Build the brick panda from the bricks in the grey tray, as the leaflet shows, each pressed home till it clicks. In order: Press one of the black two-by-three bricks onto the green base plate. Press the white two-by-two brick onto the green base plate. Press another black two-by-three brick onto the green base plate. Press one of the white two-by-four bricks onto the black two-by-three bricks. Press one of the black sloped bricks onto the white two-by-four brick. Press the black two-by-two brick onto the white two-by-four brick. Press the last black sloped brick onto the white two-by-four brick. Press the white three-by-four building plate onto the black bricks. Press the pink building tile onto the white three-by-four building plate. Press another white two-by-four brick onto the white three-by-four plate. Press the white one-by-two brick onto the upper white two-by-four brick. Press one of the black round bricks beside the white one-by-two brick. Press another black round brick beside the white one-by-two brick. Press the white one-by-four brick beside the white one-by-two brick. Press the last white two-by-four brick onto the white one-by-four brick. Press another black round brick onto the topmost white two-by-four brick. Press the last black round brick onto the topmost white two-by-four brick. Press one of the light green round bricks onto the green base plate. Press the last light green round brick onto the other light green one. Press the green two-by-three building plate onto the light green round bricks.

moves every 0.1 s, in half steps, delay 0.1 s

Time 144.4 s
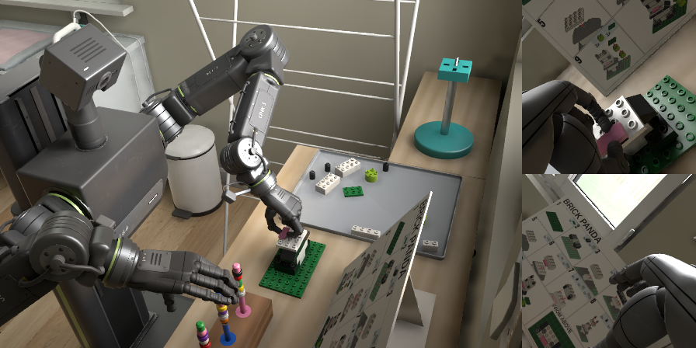C538 R468643367534594501594466502081t513490603i518589604m503590605r489590602l476588586e367645350 L498697449499600499410500544005t516473590i516450591m506463553r491464547l482465542e492627530

Lt501496498i500504498
Lt500499500i500500501
L499500502t500501500i500499500
Lt500502500i500498500
Lt500502500i500497500
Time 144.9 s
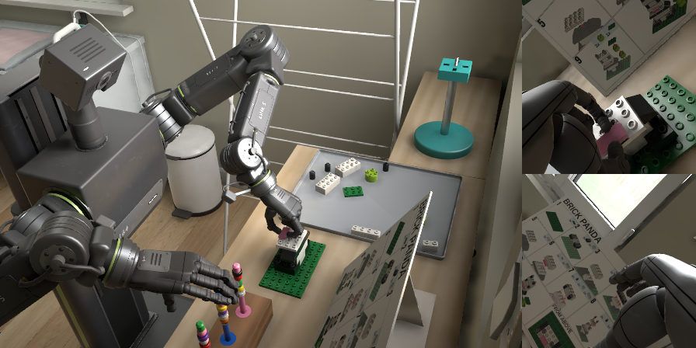C538 R468643367534594501594466502081t513490603i518589604m503590605r489590602l476588586e367645350 L498697449499600499410500544006t516474591i516449591m506463553r491464547l482465542e492627530

Lt500503500i500496501
Lt499506500i499492501m500501504r500501503l500501503
Lt498504500i498492501m500501506
Li498492501m500501506r500502506l500502505
Lt499500500i498494501m500500505r500500504l500501503
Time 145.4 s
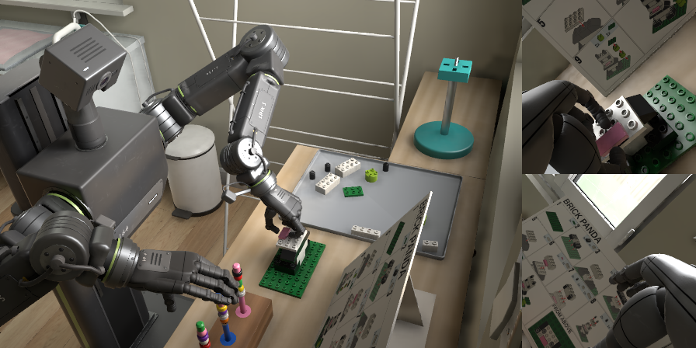C538 R468643367534594501594466502081t513490603i518589604m503590605r489590602l476588586e367645350 L498697449499600499410500544013t516479591i516444591m506463555r491465548l482466544e492627530

Li498496501m500500504r500500502
Li499499501r500500502l501500501
Li500503500l501500501
Ll501500501
L494490504r500500502l500500501
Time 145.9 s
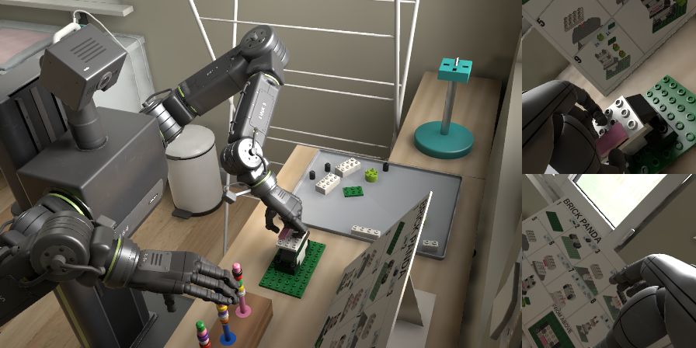C538 R468643367534594501594466502081t513490603i518589604m503590605r489590602l476588586e367645350 L498697449499600499410499544017t514480591i514439592m506464562r492466553l482467548e492627530

L487476506l500500501
L482474511l500500501
L476486513i500501500l500500501e490484505
L478504514e494492498
L484516509e500500494
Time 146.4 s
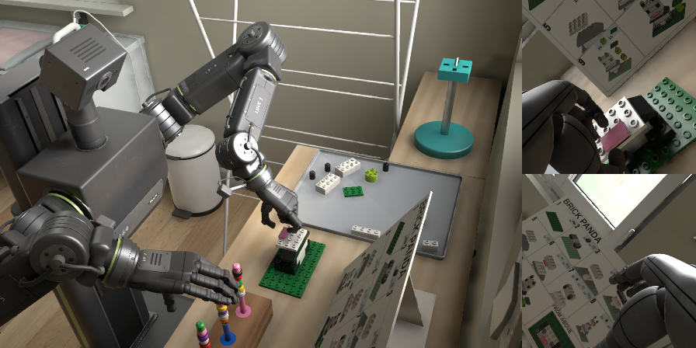C538 R468643367534594501594466502081t513490603i518589604m503590605r489590602l476588586e367645350 L495694450499600499410500544015t514480591i514441592m506464562r492466555l482467549e490625532

L492520506
L497518503
L499514502
Li500499501
L499508502502500501500
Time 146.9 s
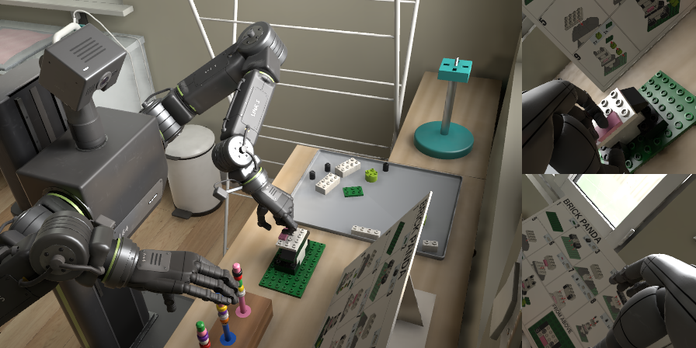C538 R468643367534594501594466502081t513490603i518589604m503590605r489590602l476588586e367645350 L494696451499600499410500544014t514480591i514442590m506464562r492466555l482467550e491625531

hold
Li499498503
Li499497503
L499498502i499497504
L499486502
L499468502i499497504
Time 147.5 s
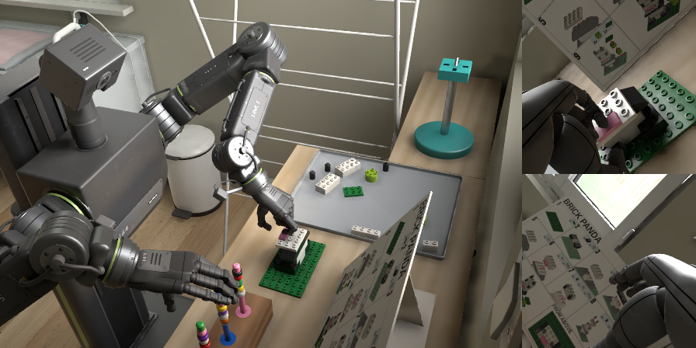C538 R468643367534594501594466502081t513490603i518589604m503590605r489590602l476588586e367645350 L494696451500600499410500544014t514480591i514442590m506464562r492466555l482467550e491625531

L499450502i499497502
L497450503i500500499
L497466503i501502498
hold
Li500501499
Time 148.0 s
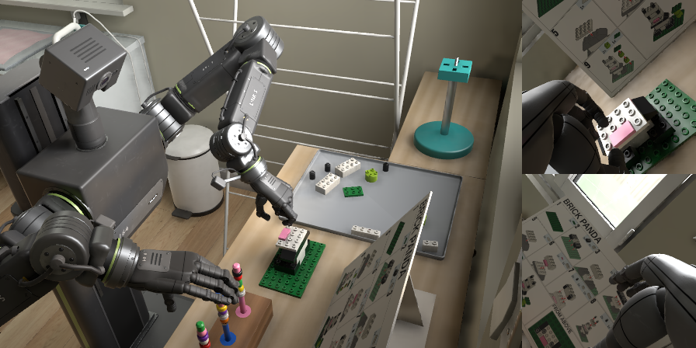C538 R468643367534594501594466502081t513490603i518589604m503590605r489590602l476588586e367645350 L493689451499600500410499544016t514480591i514440593m506464562r492466555l482467550e489622533

hold
hold
Lt500500501i500499502m500500501
Lt500505506i500493508m499499510
Lt500515513i501481513m498488530
Lt502524512i504474510m499468539
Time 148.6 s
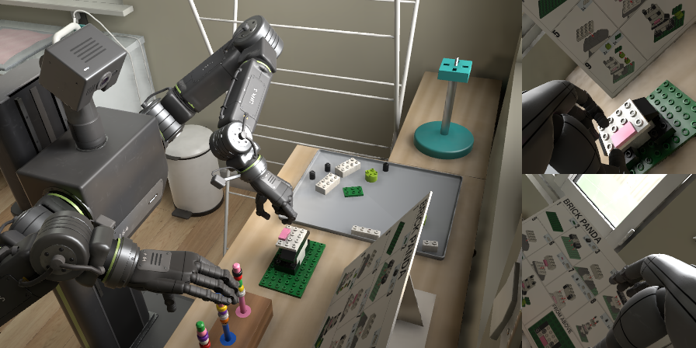C538 R468643367534594501594466502081t513490603i518589604m503590605r489590602l476588586e367645350 L493688451499600500410499544017t514481592i514439595m505464564r492466555l482467550e488622533

Lt500525506i506479504m500451532
Lt498516501i505489500m501461515
Li503496499m501476502
Lt498503500i501498500m501489500
Lm501494500
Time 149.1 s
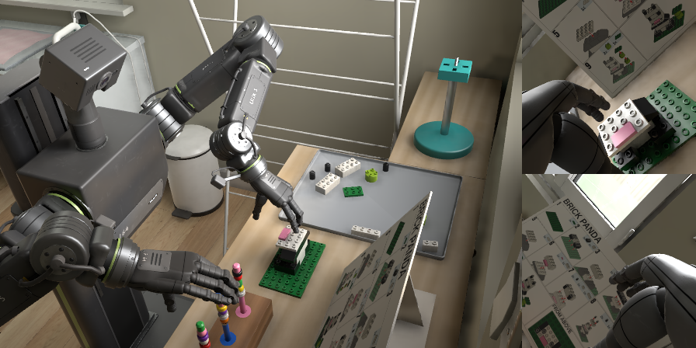C538 R468643367534594501594466502081t513490603i518589604m503590605r489590602l476588586e367645350 L493688451499600500410499544081t514509604i519412604m505418606r492466555l482467550e488622533

Lt500499500i500501500m500501500
L504494508t500493501i500511501m500509499
L509484516t500488501i500514501m500511500
L522478540500504500500t500488501i500514500m500512500
L539478571500508500500i500505500m500507500e481520591
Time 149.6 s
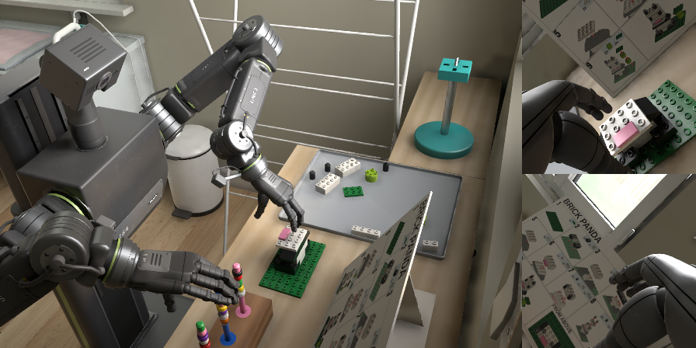C538 R468643367534594501594466502081t513490603i518589604m503590605r489590602l476588586e367645350 L494688451499600500410499544078t512507604i520417605m505417605r492466555l482467550e488622534

L554486599502514501500i500505500m500505500
L565496616501516503500t500497498m500504500
L569506624501518503500t500502500i500504500
L571514624501516503500t500495500i500505500m500506499r500500499l501500499
L569522624504518501500t500499500i500501500m501500500r500501500l501500500e449584609
